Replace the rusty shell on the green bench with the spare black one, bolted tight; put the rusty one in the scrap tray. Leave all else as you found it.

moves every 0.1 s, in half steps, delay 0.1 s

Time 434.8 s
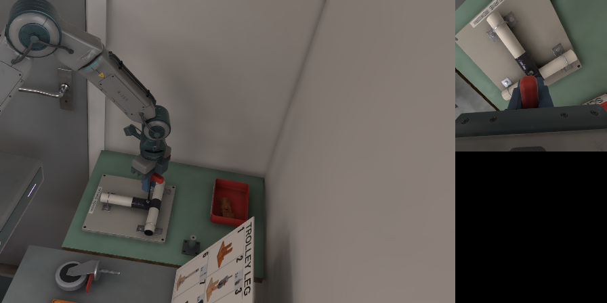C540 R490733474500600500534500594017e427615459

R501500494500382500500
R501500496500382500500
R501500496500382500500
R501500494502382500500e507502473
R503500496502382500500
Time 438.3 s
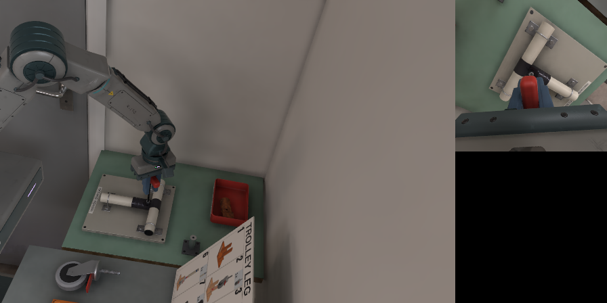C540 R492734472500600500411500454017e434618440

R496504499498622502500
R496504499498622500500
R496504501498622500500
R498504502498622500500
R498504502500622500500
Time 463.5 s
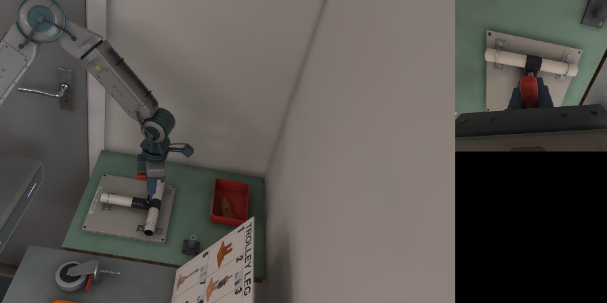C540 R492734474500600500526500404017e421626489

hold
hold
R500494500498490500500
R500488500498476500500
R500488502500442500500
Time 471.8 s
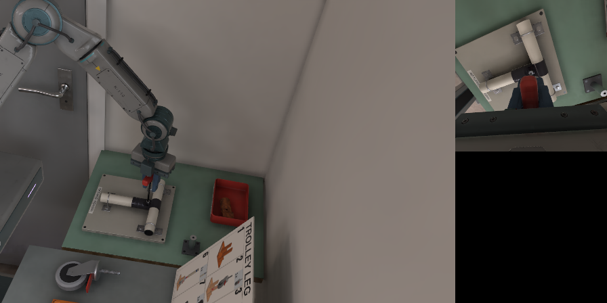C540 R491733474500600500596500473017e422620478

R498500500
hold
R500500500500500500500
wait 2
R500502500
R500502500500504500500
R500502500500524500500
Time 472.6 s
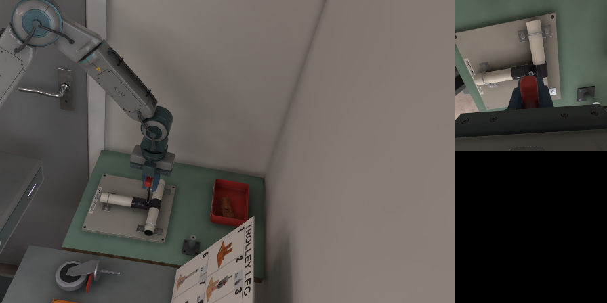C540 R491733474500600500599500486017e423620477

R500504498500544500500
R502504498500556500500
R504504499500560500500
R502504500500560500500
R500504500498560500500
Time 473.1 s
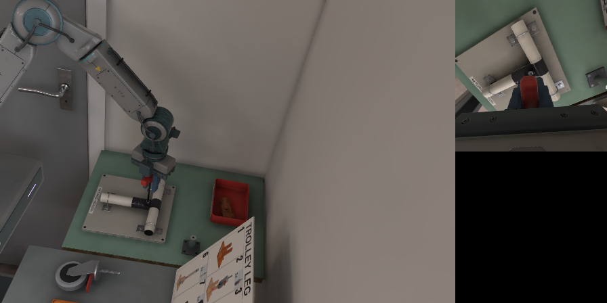C540 R492734474500600500588500452017e422621480

R498504498500560500500
R501504496500560500500
R503504496500558500500
R502504498500558500500
R502506498500556500500
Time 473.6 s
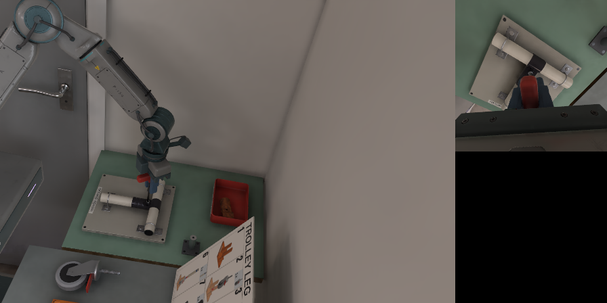C540 R492734474500600500552500415017e421624485

R500506498500552500500
R498508498498542500500
R498506498498532500500
R498502498498518502500e499510516
R498502498500508502500
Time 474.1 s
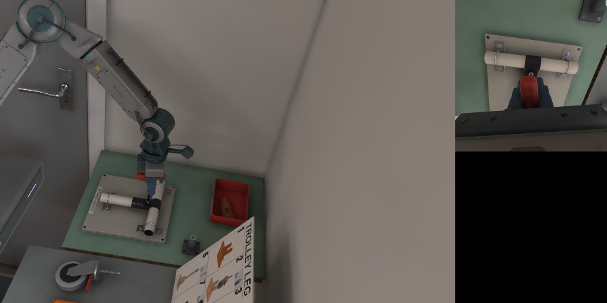C540 R492734474501600500514500401017e421626489

hold
R498502498
R498502498498496502500
R500502500498478502500
R500502502498462500500
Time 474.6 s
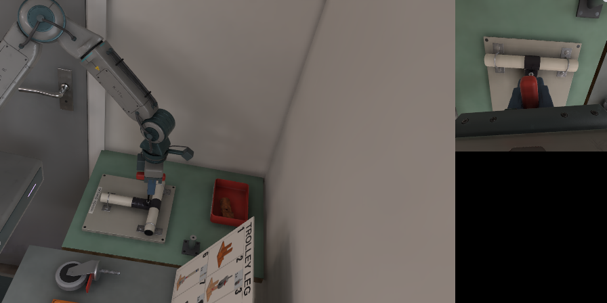C540 R492735474500600501511500401017e421627490

R500502500500468500500
hold
hold
hold
R500494500498490500500
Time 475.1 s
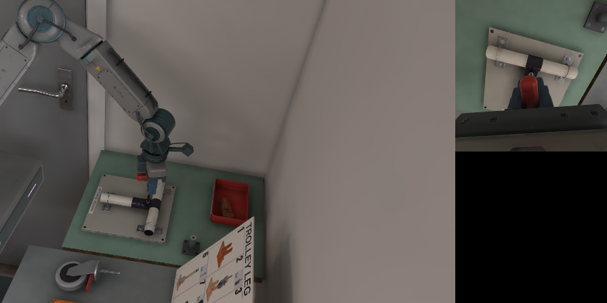C540 R492734474500600501529500404017e421626488

R500488500498476500500
R498488502500440500500
R498494502500404500500
R497498504500386502500
R497500504502382502500
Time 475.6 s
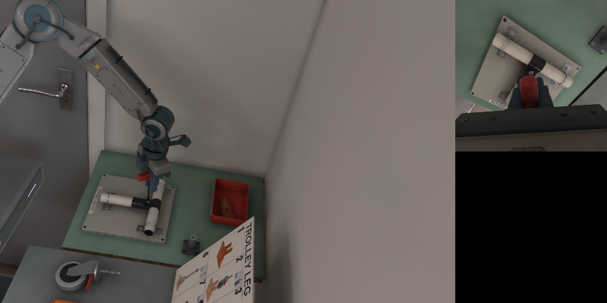C540 R492733474500600500564499423017e421623484

R498500502502382500500
R496500499502382500500
R494498499500382500500e506488467
R496500499500382500500
R496500497502382500500
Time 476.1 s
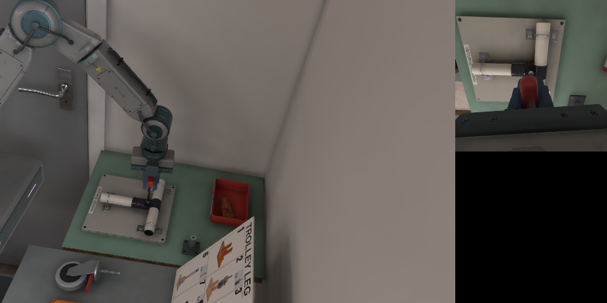C540 R491733474500600500596500528017e423618472

R496500497502382500500
R497500495500380502500
R496498497500380500500
R499498496500382500500
R499500496502382500500
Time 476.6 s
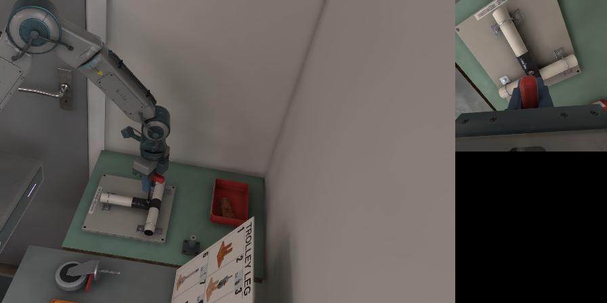C540 R490733474500600500533500594017e425616464

R501500496500382500500
R501500494500382500500e507498473
R501498494500382500500
R503500496502380500500
R505500497502380500500
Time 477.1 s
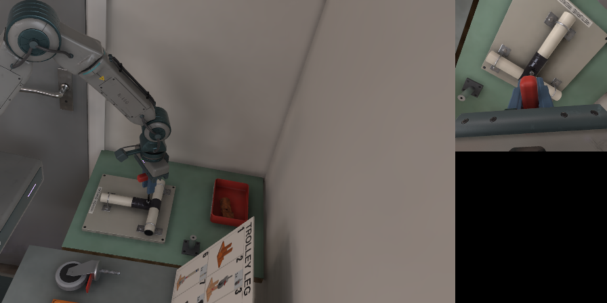C540 R490733472500600500434500575017e427615456

R502500498500388500500
R502500500500428500500
hold
R500502498500496500500
R500504500
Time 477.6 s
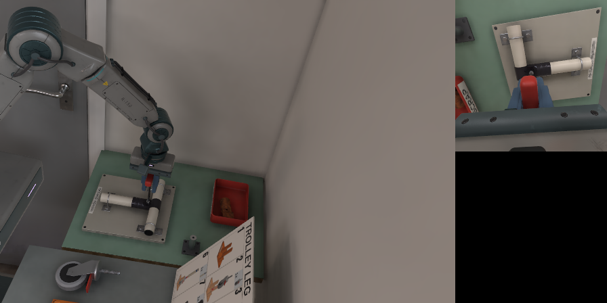C540 R491733472500600500401500511017e430616450

R498508500
R500510500
hold
hold
R502504500
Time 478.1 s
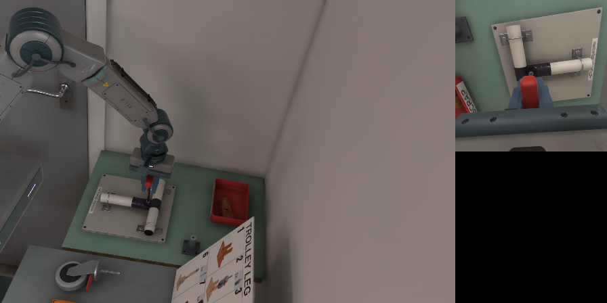C540 R491734472500600500401500511017e430616450

R502500500500504500500
R500500500500522500500
R498500502500544498500
R498500500500556498500
R498500500500560500500
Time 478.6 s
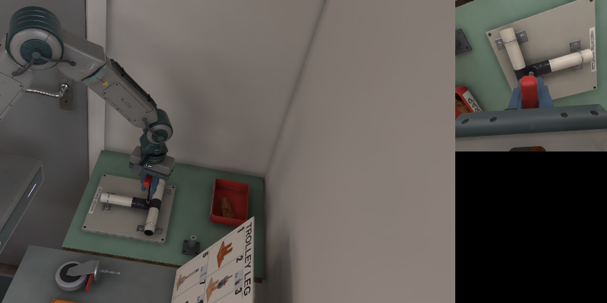C540 R491734472500600500405500531017e430616451

R500500500500560500500
R500500502498560500500
R500500502498564500500
R498502502500564500500
R498502502500564500500
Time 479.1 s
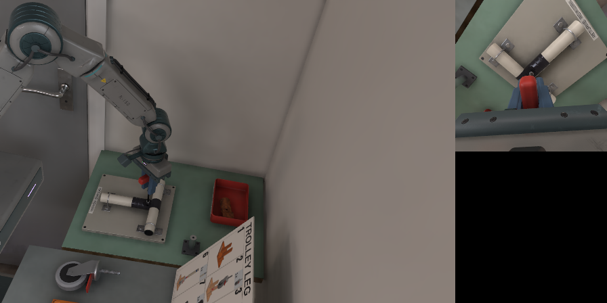C540 R490734472500600500431500572017e428616455

R498502500500566500500
R498502500500562500500e495502526
R500504502500558500500
R500504502500550500500
R500506502500540500500
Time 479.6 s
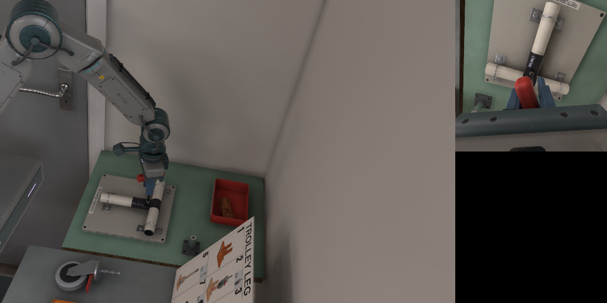C540 R490734473500600500471500596021e427616460

R500506502500526500500
R500506500500516500500
hold
hold
R500504500
R500500502500512500500
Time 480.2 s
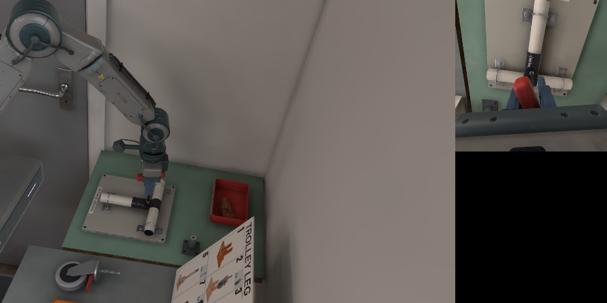C540 R490734473500600500483500598022e427616461

R500500502500530500500
R500500502500552500500
R500500502500566500500
R500502502500568500500
R500502502500568500500
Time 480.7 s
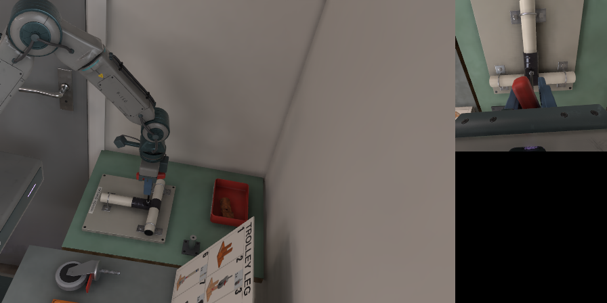C540 R490734473500600500508500600023e426616463

R499502504500570500500
R499502504500570500500
R502502502500570500500
R502502502500570500500
R502502502500570500500
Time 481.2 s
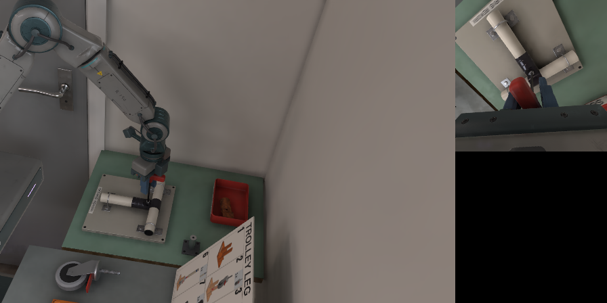C540 R490734474500600500556500583027e425617467

R502504502500568500500
R502504502500564500500
R502506502500554500500
R502506502500546500500
R502506502500534500500
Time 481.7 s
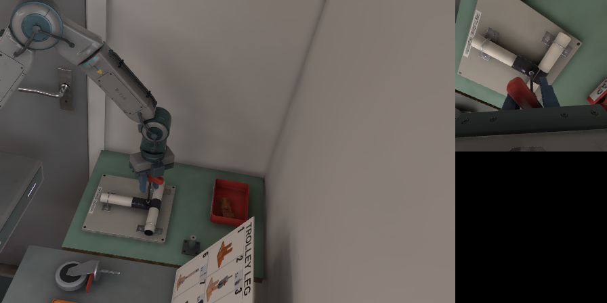C540 R491734474500600500586500551029e424618471

hold
hold
R502494502
R502482502
R502480502
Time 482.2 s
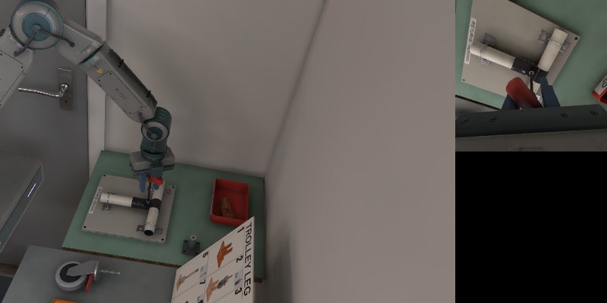C540 R491734474500600500590500543030e424618472

hold
hold
R502490502502508498500
R502498502500502498500
R502500500500486498500
R500500500500470498500
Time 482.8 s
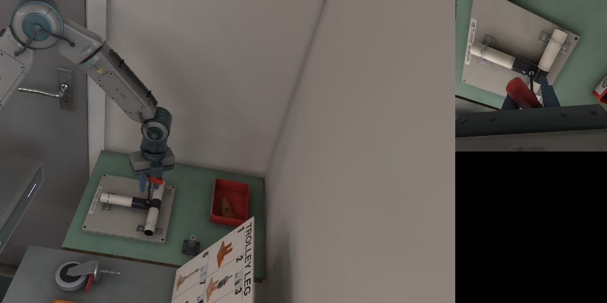C540 R491734474499600500590501543030e424618472

R500502498502460500500
R498502500502456500500
R498502498500458500500
R498502498500462500500
R500502498500470500500
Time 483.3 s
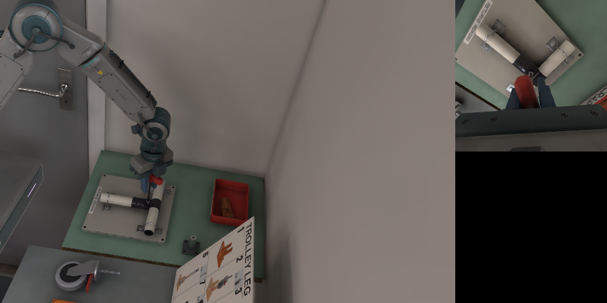C540 R490734474500600500569500572020e425617468

R500502500500478500500
R500502500500488500500
hold
hold
hold
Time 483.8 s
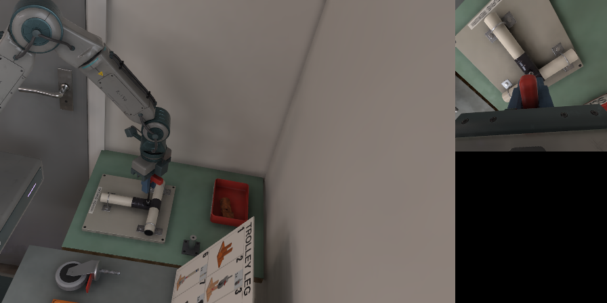C540 R490734474500600500555500583017e425617467

R500492500
R500480498
R503462496500492500500
R510452492500484500500
R536464470500476500500
R563480446500472500500
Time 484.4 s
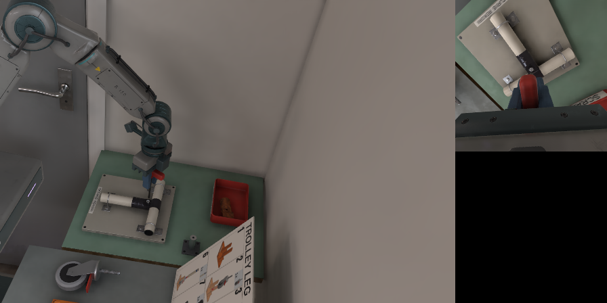C540 R491728473500600500551500586017e423615465

R580496431502470500500
R582500430500468500500e557532478
R582500430500468498500
R582500432500470498500
R578500431500472500500
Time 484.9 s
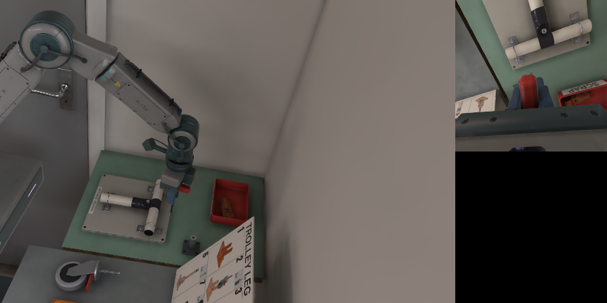C540 R510725457500600500526500597017e435621458

R570502438500474500500
R550510458500480498500
R529516475500488498500
R512512490
hold
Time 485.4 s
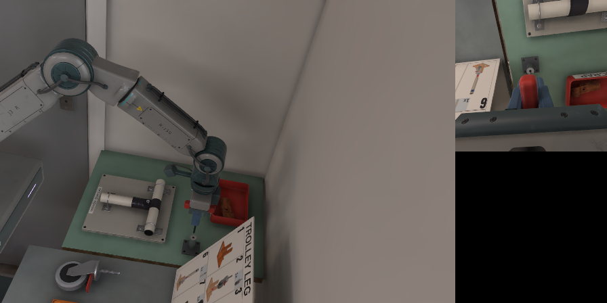C540 R525727444500600500507500600017e446629451

R500500500
hold
hold
R498508500
R496514501
R496516501
